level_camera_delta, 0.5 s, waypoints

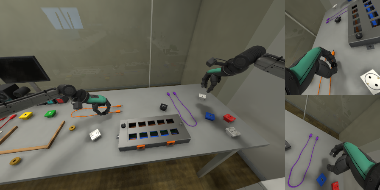R 349 292 438, -1 100 1, 10 -1 100, 33, tips 15 23 125, 24 71 125, 7 71 125, -10 40 66, -21 39 60. L -233 418 381, 0 100 0, -80 0 -60, 16, tips 16 -31 123, 24 -61 125, 6 -63 125, -10 -41 57, -22 -41 52. Base. Head 5 29. Camera 1281, -1 61 79, 100 1 0

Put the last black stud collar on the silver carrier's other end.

R500500500500500500501t500500500i500500500m500500500r500500500l500500500 L629478477500501499484t500488497i499505499m500506498r500498499l500500500 B500500500
